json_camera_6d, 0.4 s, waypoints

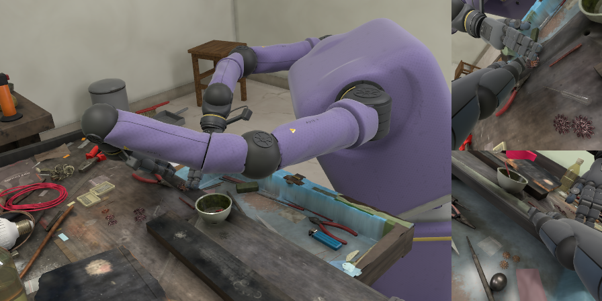R -20 64 1054, 24 94 23, -58 33 -74, 26, tips 52 88 63, 26 130 84, 7 130 84. L -181 82 941, -15 88 46, -57 30 -76, 26, tips 51 -88 63, 26 -130 85, 7 -130 85. Camera 525, -8 -89 -46
{"right": {"position": [-0.020, 0.064, 1.054], "rotation": [0.778, -0.044, -0.627, -0.580, 0.333, -0.743], "gripper": 0.026, "thumb": [0.052, 0.088, 0.063], "index": [0.026, 0.130, 0.084], "middle": [0.007, 0.130, 0.084]}, "left": {"position": [-0.181, 0.082, 0.941], "rotation": [0.804, 0.380, -0.458, -0.575, 0.297, -0.763], "gripper": 0.026, "thumb": [0.051, -0.088, 0.063], "index": [0.026, -0.130, 0.085], "middle": [0.007, -0.130, 0.085]}}

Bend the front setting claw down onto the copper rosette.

{"right": {"position": [-0.017, 0.077, 1.064], "rotation": [0.761, -0.037, -0.648, -0.578, 0.416, -0.702], "gripper": 0.011, "thumb": [0.052, 0.088, 0.063], "index": [0.026, 0.130, 0.084], "middle": [0.007, 0.102, 0.106]}, "left": {"position": [-0.185, 0.083, 0.941], "rotation": [0.781, 0.396, -0.483, -0.605, 0.289, -0.742], "gripper": 0.026, "thumb": [0.051, -0.088, 0.063], "index": [0.026, -0.130, 0.084], "middle": [0.007, -0.130, 0.085]}}
